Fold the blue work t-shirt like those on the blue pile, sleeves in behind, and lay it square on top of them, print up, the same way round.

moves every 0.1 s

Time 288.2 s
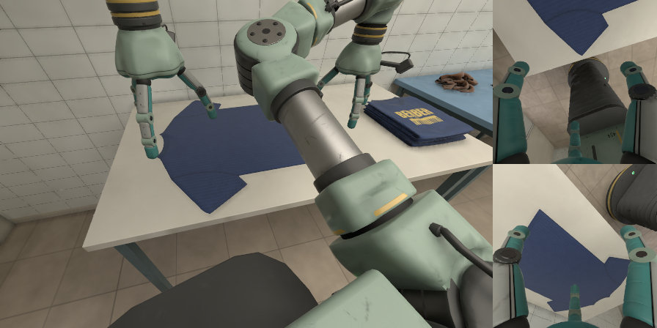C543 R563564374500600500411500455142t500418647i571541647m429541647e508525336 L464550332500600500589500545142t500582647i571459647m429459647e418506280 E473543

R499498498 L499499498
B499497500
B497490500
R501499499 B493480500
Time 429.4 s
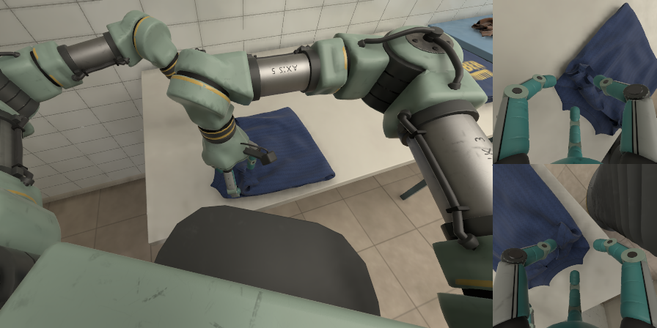C555 R494598313512599504417512446065t500460647i535520647m465520647e556539317 L475598372542590513591458502066t500541647i535480647m464480646e394550321 E511554

R504482499498500508500 L505481500496500512500
L503490500498500506500
hold
hold
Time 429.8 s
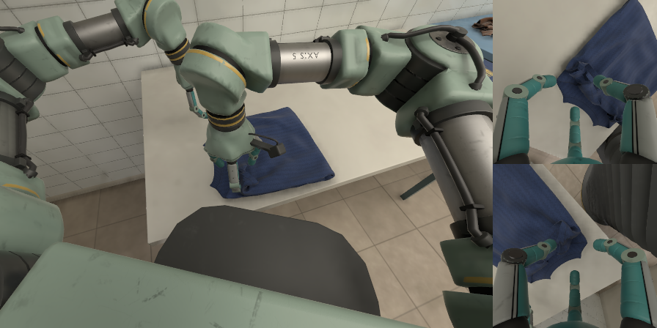C555 R494594313505600502416505446065t500460647i535520647m465520647e561539317 L475594372532594510595467503066t500541647i535480647m464480646e399545325 E511554

hold
hold
L502498498
hold
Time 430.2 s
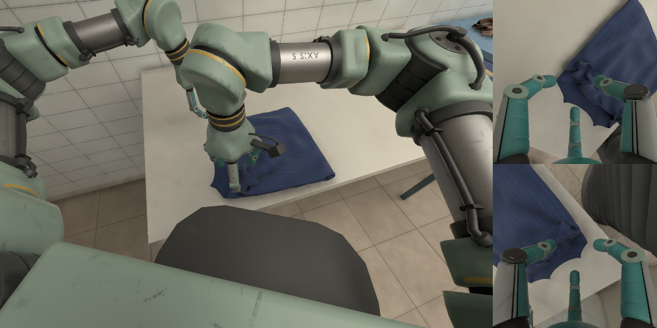C555 R494594313505600502416505446065t500460647i535520647m465520647e561539317 L475594372532594510594467503066t500541647i535480647m464480646e400545325 E511554

R501499499
R501499499
hold
hold
R509500504500500501500t500497500i502501500m498501500 L512499500499500504500t500502500i502499500m498499500
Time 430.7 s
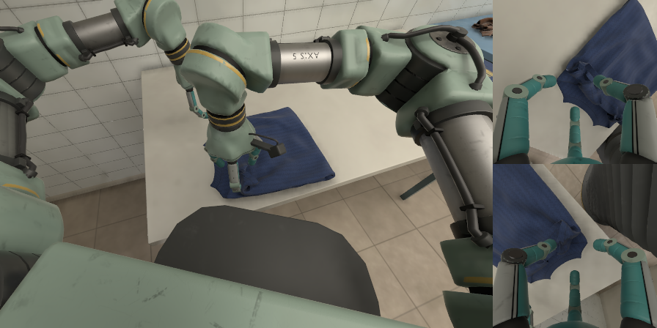C555 R494594313505600502416505446065t500459647i535520647m465520647e561539317 L475594372532594510594467503066t500541647i535480647m464480646e400545325 E511554

R517502509 L523501500498500508500
R525505515499500502500 L534504501497500511500
R530508517499500502500i501501500 L538507502496500513500
R531512518499500502500 L540511502496500513500
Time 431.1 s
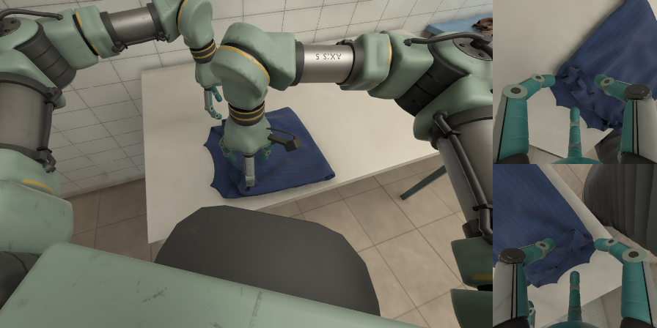C555 R503596319503600501416503446070t500457647i537521647m463521647e569541316 L486596373519598506598480504069t500543647i537479646m463479646e412541331 E511554

R532514518500500502500 L540513502496500513500
R530517517500500502500 L537516502497500512500
R529519516 L535518502497500510500
R524522513500500501500 L530521502498500509500
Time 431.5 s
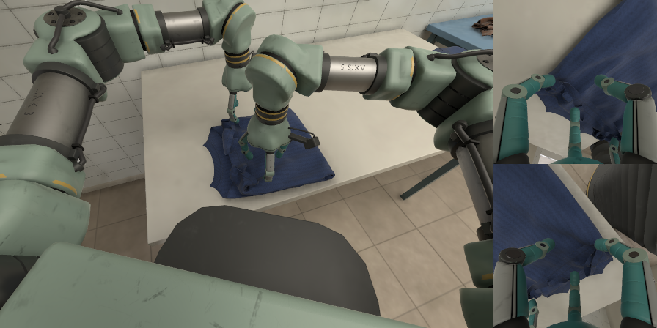C555 R513603325501600500416501446070t500457647i537521647m463521647e580545314 L499603374505600501600495505069t500543647i537479646m463479646e432540337 E511554

R520523510 L524523501498500507500
R513523506 L516523501
R508521503 L509522500
R501517500 L501518499
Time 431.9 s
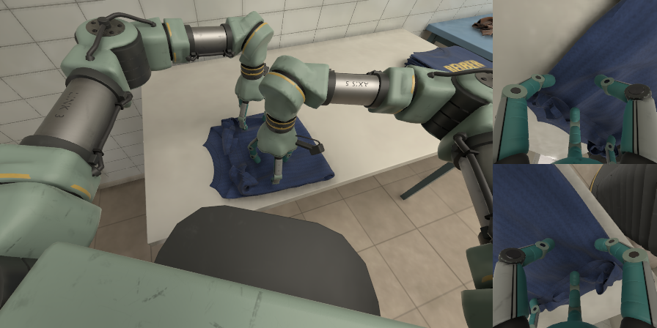C555 R517612328500600500416500446070t500457647i537521647m463521647e585551312 L504611375500600499600500505070t500543647i537479646m463479646e443544338 E511554

R496513498 L495513497
R490509496 L489509496
R485506494 L485505494
R481502493 L481502493
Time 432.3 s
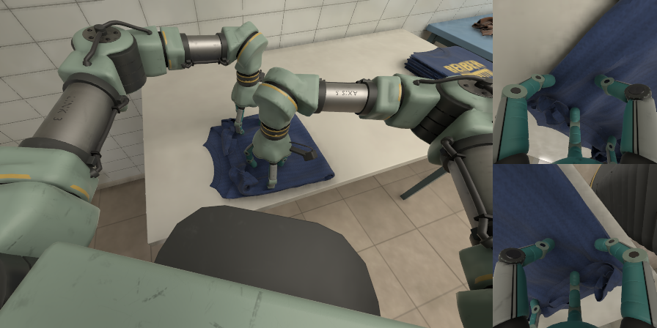C555 R514615327501600500416501446070t500457647i537521647m463521647e583554313 L500615374501600500600499505070t500543647i537479646m463479646e440546338 E511554

R479500492 L480500492
R478499492 L478499492
R478500492 L478499492
R478500492 L478500492
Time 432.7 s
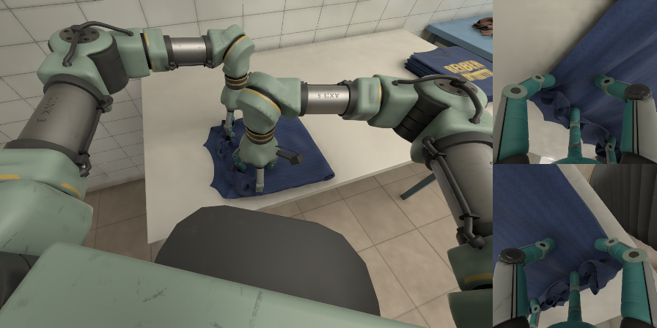C555 R506616324501600500416501446070t500457647i537521647m463521647e576555315 L493615371501600500600499505070t500543647i537479646m463479646e432546337 E511554

R478500491 L478500492
R478500491 L478500492
R478500491 L477500491
R478500492 L478500491
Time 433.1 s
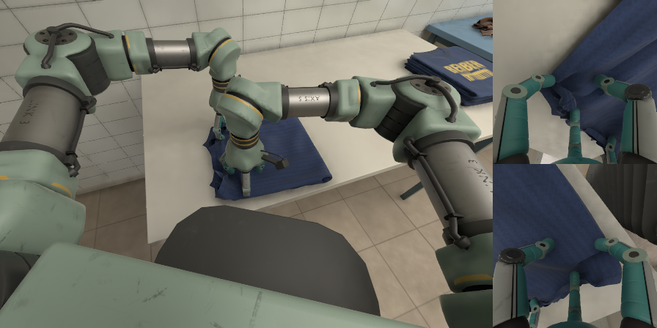C555 R498616322501600500416501446070t500457647i537521647m463521647e569556316 L485616369501600500600499505070t500543647i537479646m463479646e424546335 E511554

R478500492 L478500491
R478500492 L478500491
R478500492 L478500492
R479500492 L479499492
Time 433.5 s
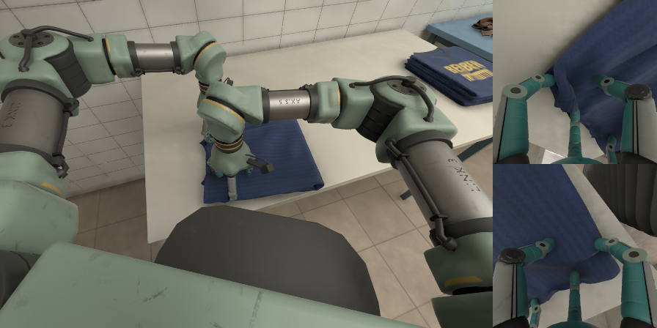C555 R490616319501600500416501446070t500457647i537521647m463521647e561556317 L477616366501600500600499505070t500543647i537479646m463479646e416546333 E511554

R479500491500500501500 L479498492
R480499492 L480498492
R480498492 L481499492
R481497493 L482498493
